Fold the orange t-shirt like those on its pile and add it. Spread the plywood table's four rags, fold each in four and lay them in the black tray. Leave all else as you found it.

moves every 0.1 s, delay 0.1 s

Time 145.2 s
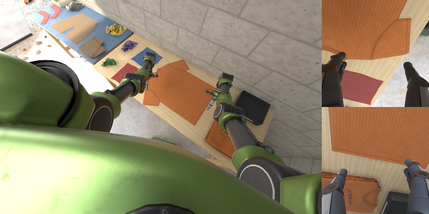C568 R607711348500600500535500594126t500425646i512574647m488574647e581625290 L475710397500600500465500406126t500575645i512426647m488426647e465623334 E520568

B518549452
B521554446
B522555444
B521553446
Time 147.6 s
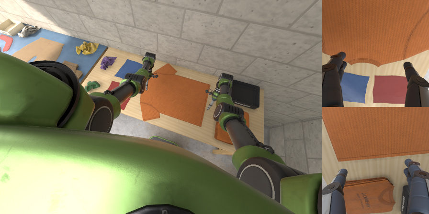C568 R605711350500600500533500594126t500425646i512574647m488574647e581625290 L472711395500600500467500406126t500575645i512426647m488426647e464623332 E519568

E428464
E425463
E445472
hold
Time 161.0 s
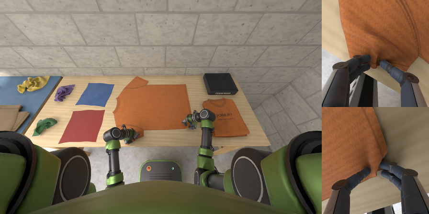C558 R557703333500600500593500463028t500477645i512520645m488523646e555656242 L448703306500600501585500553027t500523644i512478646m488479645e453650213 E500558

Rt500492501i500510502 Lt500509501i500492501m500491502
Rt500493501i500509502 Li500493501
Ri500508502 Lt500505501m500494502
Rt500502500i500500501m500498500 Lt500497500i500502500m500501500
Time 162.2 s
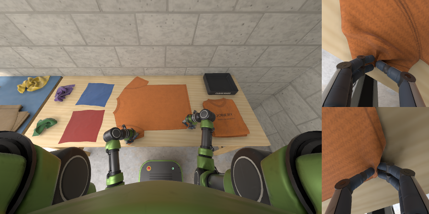C558 R557704332500600500593500463006t500489641i512511643m488512643e555656242 L448703306500600500585500553003t500510641i512490643m488490643e453650213 E500558

Rt500488504i500511503m500510503 Lt500513504i500489503m500488503
Rt500490503i500511503 Lt500511503i500489503m500489503
Rt500491502i500510503m500505501 Lt500509502i500490502m500490502
Rt500493501i500509502 Lt500507501i500492501m500492501
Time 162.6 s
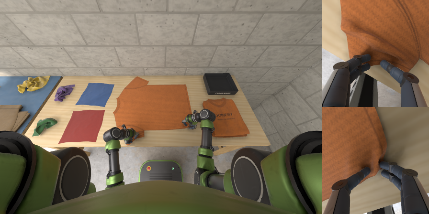C558 R557703333500600500593500463024t500479645i512519645m488521646e555656242 L448703306500600501585500553023t500521645i512480646m488481646e453650213 E500558

Rt500494501i500508502 Lt500507501m500493502
Rt500497501i500504502 Lt500503501i500498501m500497501
Rt500507499i500496500m500495499 Lt500493498i500505499m500504499
Rt500516495i500489497m500488496 Lt500484495i500512497m500511497
Rt500523491i500483495m500483494 Lt500477491i500518494m500517495
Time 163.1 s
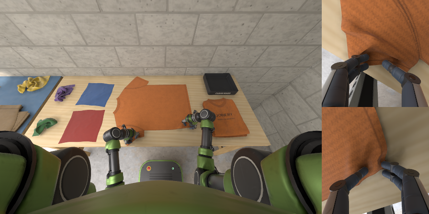C558 R557703333500600500593500463029t500476645i512521646m488522646e555656242 L448703306500600501585500553028t500523645i512478646m488478646e453650213 E500558

Rt500516494i500487496m500487496 Lt500484493
Rt500505499i500495499m500495499 Lt500494499i500507499m500506499
Rt500500502i500499501m500499501 Lt500501502i500501501m500501501
Rt500498502i500501501m500501501 Lt500504503i500498502m500499502
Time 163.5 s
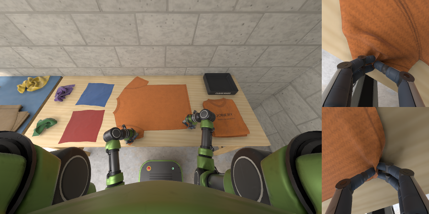C558 R557704332500600500593500463001t500492641i512510643m488509643e555656242 L448703306500600500585500553000t500506639i512492643m488491643e453650213 E500558

Rt500493503i500505502m500505502 Lt500509504i500493502m500494502
Rt500490504i500508503m500508503 Lt500512505i500490503m500491503
Rt500490503i500509503 Lt500510504m500490503
Rt500491503i500509503m500505502 Lt500508503i500493503m500491503
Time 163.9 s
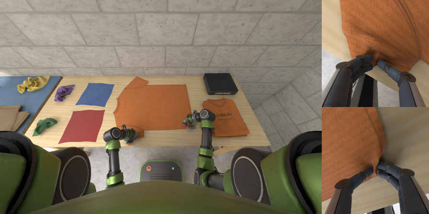C558 R557703333500600500593500463012t500485644i512513645m488515646e555656242 L448703306500600501585500553011t500514644i512486645m488487645e453650213 E500558

Rt500493502i500508503 Lt500506502i500494502m500493502
Rt500501500i500501501m500498499 Lt500499500i500499500m500499500
Rt500507498i500496499m500494498 Lt500495498i500503499m500504499
Rt500512496i500492498m500491497 Lt500491497i500507498m500507498
R500502499t500512495i500492497m500491497 Lt500491497i500508498m500508498
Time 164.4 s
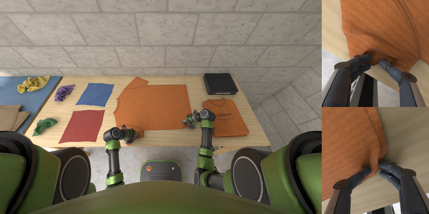C558 R557703333500600500593500463016t500483645i512516646m488516646e555656242 L448703306500600501585500553016t500516645i512483646m488483646e453650213 E500558

Rt500514494i500488496m500488496 Lt500487495i500511497m500510497
Rm500491497 Lt500487494i500511496m500511496
Rt500514494i500488496m500489496 Lt500486493i500512495m500512495
Rt500514493m500489495 Lt500490496i500509497m500510497
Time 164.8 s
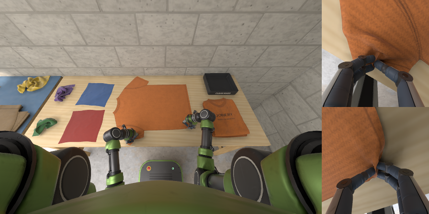C558 R557703332500600500593500463000t500492641i512509644m488508644e555656242 L448703306500600500585500553000t500505641i512492644m488492643e453650213 E500558

Rt500516492i500487495m500487495 Lt500487494i500511496m500512496
Ri500486494m500487494 Lt500487493i500512495m500512495
Lt500485492i500513494m500514494
Rm500486494
Li500513494
hold
Rt500517491
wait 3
R500498500 L500494500
R500494500 L500487500
R500490501 L500477502
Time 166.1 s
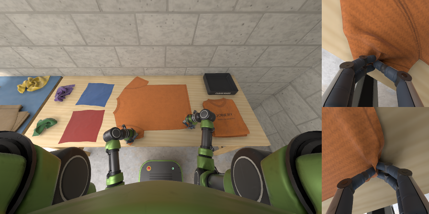C558 R557703332500600500593500463000t500492642i512508644m488508644e555656242 L448702306500600500585500553000t500504641i512493644m488493644e453650213 E500558

R500486501 L500470504
R500483503 L500465508
R500482504 L499463511
R500483506 L499463514
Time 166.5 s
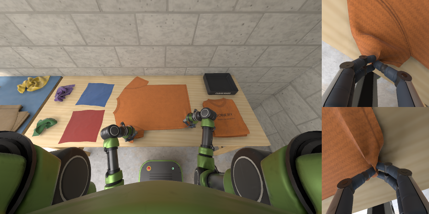C558 R557699333500600500593500463000t500493642i512508644m488508644e556656243 L448694308500600501585500553000t500504641i512493644m488493644e453650214 E500558

R500483507 L499464517
R500484509 L500466520
R500485509 L500467522
R500486511 L500469524
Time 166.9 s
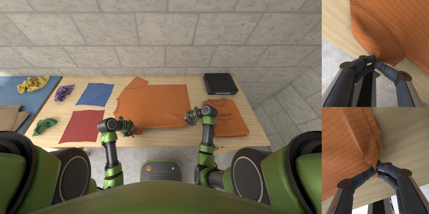C558 R557694336500600500593500463000t500493642i512508644m488508644e556656246 L448683313500600500585500553000t500504641i512493644m488493644e451653222 E500558

R500486512 L500471526
R500487512 L500473528
R500488512 L500475530
R500489513 L499477532
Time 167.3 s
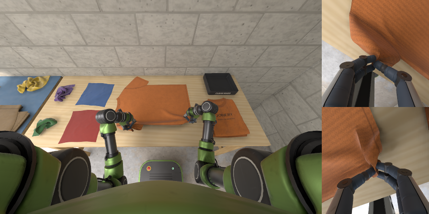C558 R557690339500600500593500463000t500493642i512508644m488508644e557656250 L448674322500600500585500553000t500504641i512493644m488493644e448655234 E500558

R500490514 L499479533
R500490515 L499482534
R500491515 L500483535
R500492516 L500486537
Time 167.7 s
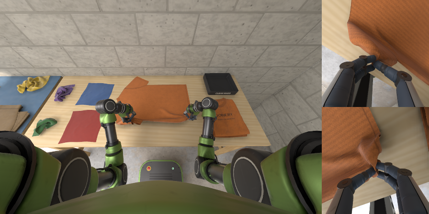C558 R557687345500600500593500463000t500493642i512508644m488508644e558655257 L448667334500600500585500553000t500504641i512493644m488493644e445656251 E500558

R500494516 L500487537
R500495516 L500490538
R500496516 L499492538
R500497516 L499494538
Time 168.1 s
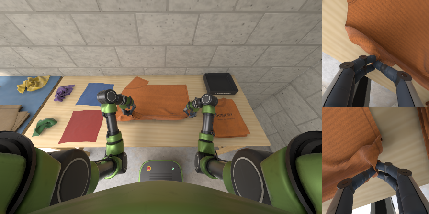C558 R557685349500600499593500463000t500493642i512508644m488508644e559654261 L448664344500600500585500553000t500504641i512493644m488493644e443654261 E500558

R499497516 L499496537
R499498514 L500498532
R500499511 L500499525
R500499506 L500500516
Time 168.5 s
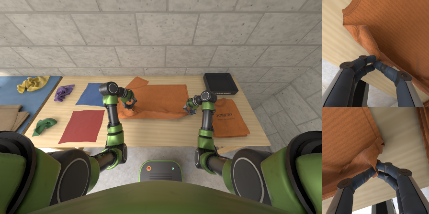C558 R557685354500600499593500463000t500493642i512508644m488508644e560653265 L448663356500600500585500553000t500504641i512493644m488493644e442652272 E500558

R500499503 L500499508
R500499501501500500500
hold
hold
hold
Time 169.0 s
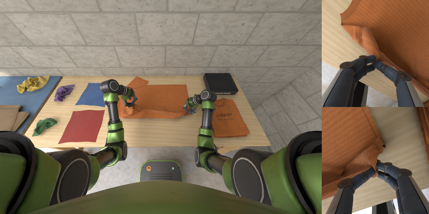C558 R557685356500600500593500463000t500493642i512508644m488508644e560653267 L448663359500600500585500553000t500504641i512493644m488493644e442651275 E500558

R500499499
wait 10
R500500502499500500500 L500500504
R500500505498500500500 L500500510499500500500
R501501509496500500500 L500501519498500500500
R501503512495500500500 L500502527
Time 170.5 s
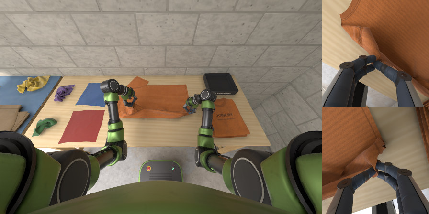C558 R557685356500600499593500463000t500493642i512508644m488508644e560653268 L448663360500600500585500553000t500504641i512493644m488493644e442650276 E500558

R501503515495500500500 L499504531497500500500
R501504515494500500500 L499506533
R501504515494500500500 L499507532497500500500
R501505515494500500500 L500509531497500500500
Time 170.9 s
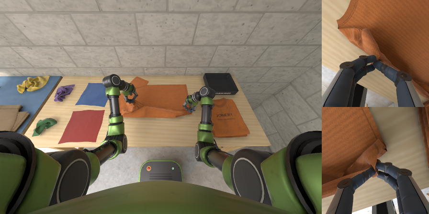C558 R557686360500600494593498463000t500493642i512508644m488508645e561651274 L448664369500600497585502553000t500504641i512493644m488493644e441647284 E500558

R501505515494500500500 L500511531497500500500
R501505515494500500500 L500512531498500500500
R501506513494500500500 L500515530498500500500
R501507512494500500500 L500517528498500500500
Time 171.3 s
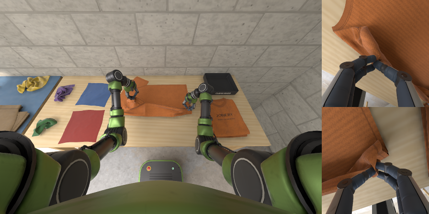C558 R557688366500599486593495463000t500493642i512508644m488508645e562647283 L448668380500600493585504553000t500504641i512493644m488493644e441641295 E500558

R501507511494500500500 L500520526
R500508511494500500500 L500521524498500500500
R500508510494500500500 L500523523
R500509510494500500500 L499525521498500500500
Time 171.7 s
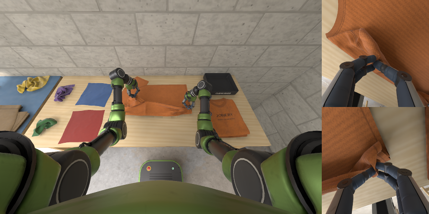C558 R558690369500598480593493463000t500493642i512508644m488508645e562644288 L448674388500600490585505553000t500504641i512493644m488493644e441638300 E500558

R501510509494500500500 L499527518
R501510508494500499500 L499528516499500500500
R501511507494500499500 L500529514
R500511506494500500500 L500531512499500500500
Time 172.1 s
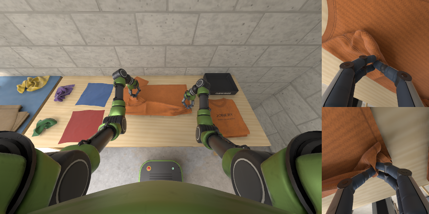C558 R558694372500596472593489464000t500493642i512508644m488508645e563640296 L448684395500599488585506553000t500504641i512493644m488493644e440632306 E500558

R501512506494500500500 L500531510
R501512504494500500500 L500531507
R501511503495500500500 L500527505500499500500
R500508501496500500500 L500522502
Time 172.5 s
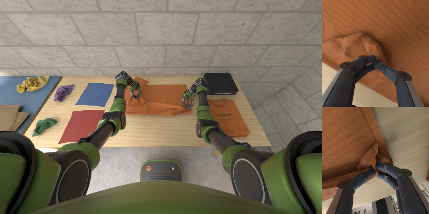C558 R558697374500594466593487465000t500493642i512508644m488508645e563636300 L448692398500599487585507553000t500504641i512493644m488493644e440629310 E500558

L500513500
L500506499500500500500
R500500499
hold
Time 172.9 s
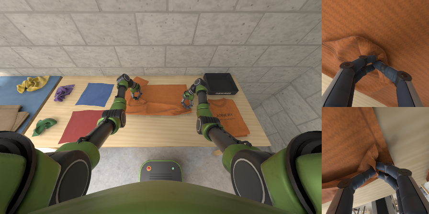C558 R558699374500593463593486465000t500493642i512507644m488508645e564634303 L448698399500599487584507553000t500504641i512493644m488493644e440628311 E500558

hold
hold
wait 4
R500497496 L500495496
R500494493 L500491493499500500500
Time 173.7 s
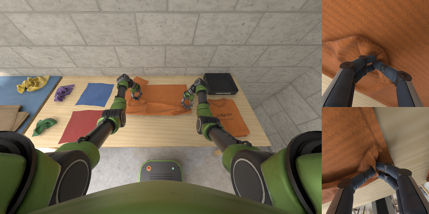C558 R558700374500593463593486465000t500493642i512507644m488508645e564634303 L448698399500599486584507553000t500504641i512493644m488493644e440627311 E500558

R501490490 L500485488497500500500
R501488487 L500481485496500500500
R501487485 L500478482495500500500
R501487484 L500478479494500500500
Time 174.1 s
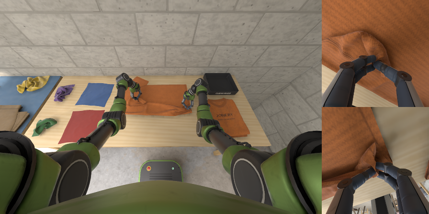C558 R558697371500593463593486465000t500493642i512507644m488508645e563636301 L448694396500599484584509553000t500504641i512493644m488494644e440629309 E500558

R501488483499500500500 L500480477493500500500
R501490482 L500482476493500500500
R501493481 L500486474492500500500
R502495481 L500489473492500500500
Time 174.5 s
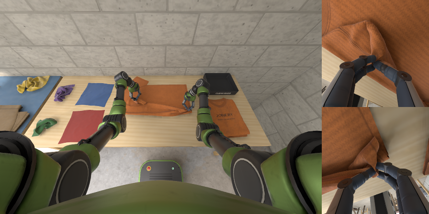C558 R559694367500593463593486465000t500493642i512507644m488508645e563640296 L448688389500597477584512552000t500504641i512493644m488494644e440632306 E500558

R502497483499500500500 L501493474490500500500
R502500486497500500500 L501499478489500500500
R502505492496500500500 L500508487490500500500
R501509498495500500500 L500517495492500500500
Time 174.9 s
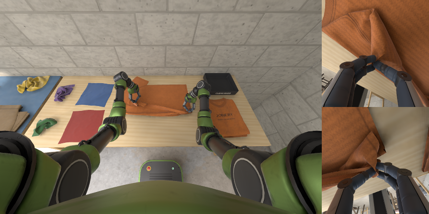C558 R559693362500592461593485466000t500493642i512507644m488508645e563642292 L448686381500594467584517551000t500504641i512493644m488494644e440634304 E500558

R501512504495500500500 L500523502494500500500
R500512506495500500500 L500526505496500500500
R500510506 L500522507
R500508504497500500500 L500518506498500500500
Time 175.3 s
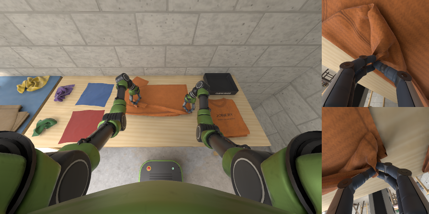C558 R559697363500590456593484466000t500493642i512507644m488508645e563640295 L448693382500592461584521549000t500504641i512493644m488494644e440631308 E500558

hold
L500505501
hold
R500500499
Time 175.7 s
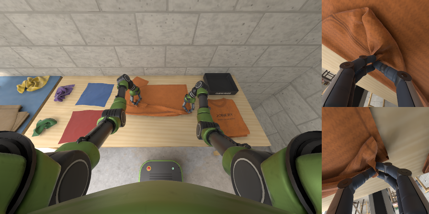C558 R559698364500589454593483467000t500493642i512507644m488508645e564638297 L448697383500591459584522549000t500504641i512493644m488494644e440627312 E500558

hold
hold
R500496498502500500500 L500493497502500500500
R499493497504500500500 L500485495504500500500
R499489495507500500500 L500475492507500500500
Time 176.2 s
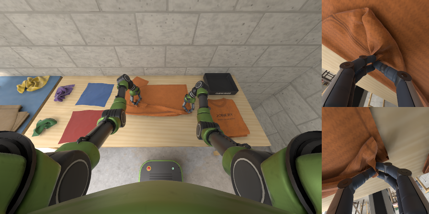C558 R559698363500590455593483466000t500493642i512507644m488508645e564639296 L448696383500592461584521549000t500504641i512493644m488494644e440629310 E500558

R499486493509500500500 L500467489509500500500
R499483491511500500500 L500462485510500500500
R498482490511500500500 L500460482510500500500
R498483488512500500500 L500461479511500500500
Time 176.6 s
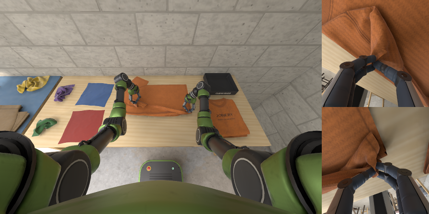C558 R559694362500593464593487465000t500493642i512507644m488508645e563643291 L448687380500595469584516551000t500504641i512493644m488494644e440635303 E500558

R498484487513500500500 L500462477511500500500
R498485485514500500500 L500465473512500500500
R498486483514500500500 L501468469512500500500
R498489482512500500500 L501473465511500500500
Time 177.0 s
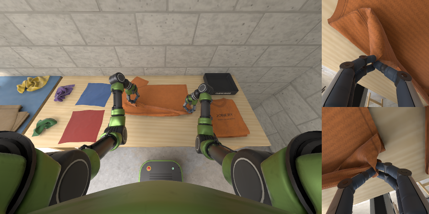C558 R558689358500598479593492463000t500493642i512507644m488508645e561649279 L448674372500599484584509553000t500504641i512493644m488494644e441644290 E500558

R498491481511500500500 L501478462509500500500
R498493481509500500500 L500482460507500500500
R498495481508500500500 L500485459506500500500
R499496481507500500500 L500487459506500500500
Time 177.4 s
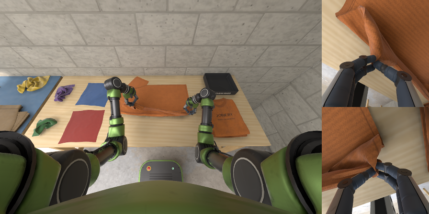C558 R558687354500599489593496463000t500493642i512507644m488508645e560652271 L448669363500600492584504554000t500504641i512493644m488494644e442648281 E500558

R499496480507500500500 L501489458506500500500
R499497480507500500500 L501492457505500500500
R499498480506500500500 L501496456504500500500
R499501481 L500501457
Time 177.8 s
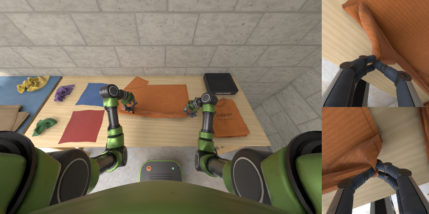C558 R557686348500600497593499462000t500493642i512507644m488508645e559654262 L448665350500600499584500554000t500504641i512493644m488494644e443653269 E500558

R499503482 L500505458
R499507482 L500510459
R500509483 L501513459
R500511483 L501516460
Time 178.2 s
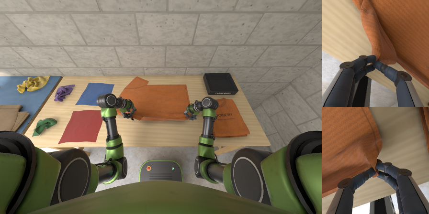C558 R557687343500600499593500462000t500493642i512507644m488508645e558655256 L448667337500600500584499554000t500504641i512493644m488494644e444655256 E500558

R500512483 L501518461
R500513484 L500520462
R500514485 L500522463
R500514486 L500524465
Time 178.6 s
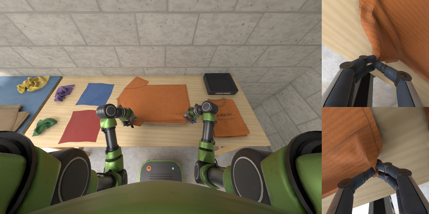C558 R557691338500600499593500462000t500493642i512507644m488508645e557656250 L448673325500600500584499554000t500504641i512493644m488494644e446656241 E500558

R500515486 L500526467
R500515487 L501529469
R500516488 L501531471
R500516489 L500534474
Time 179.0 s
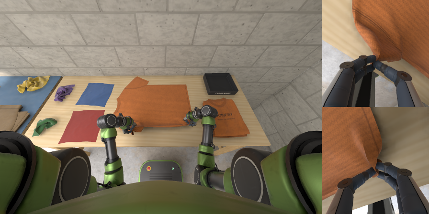C558 R557696334500600499593500462000t500493642i512507644m488508645e556656245 L448682315501600500584499554000t500504641i512493644m488494644e449654227 E500558

R500516491 L500535478
R500513494501500500500 L500531484
R500511495 L500525489
L500517493
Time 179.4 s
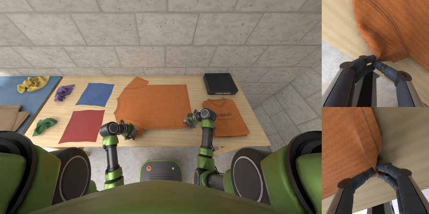C558 R557701332500600500593500462000t500493642i512507644m488508645e555656242 L448692309501600500584500554000t500504641i512493644m488494644e452651218 E500558

hold
R500501499
hold
hold
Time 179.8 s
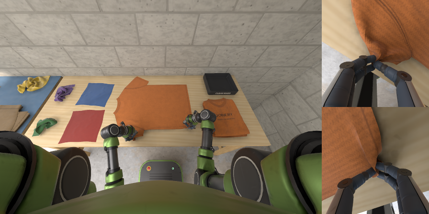C558 R557702331500600500593500462000t500493642i512507644m488508645e555656241 L448695308500600500584500554000t500504641i512493644m488494644e453651215 E500558

hold
Rt500514493i500489495m500488494
Rt500505498i500496499m500495498
Rt500492503i500507502m500506501
R500499499t500488504i500510503m500510502
R500498499t500483504i500515502m500514502
Rt500489502i500510501m500510501
R500498500t500493500i500508500m500507500
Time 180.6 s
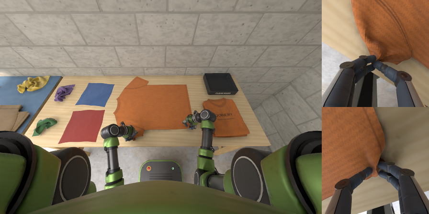C558 R557702331500600500593500462017t500483645i512516646m488516646e555656241 L448695308500600500584500554000t500504641i512493644m488494644e453651215 E500558

R500498500t500496500m500505500
R500497500t500494500i500506500m500507500
Rm500505500
hold
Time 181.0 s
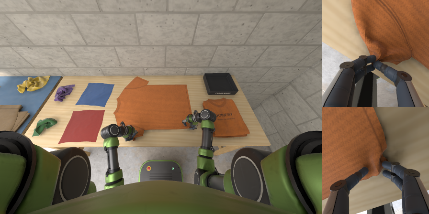C558 R557702332500600500593500462033t500475646i512524646m488524646e555656241 L448695308500600500584500554000t500504641i512493644m488494644e453651215 E500558

Ri500502500
R500499499
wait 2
R500495499500503500500
R501490498500506500500
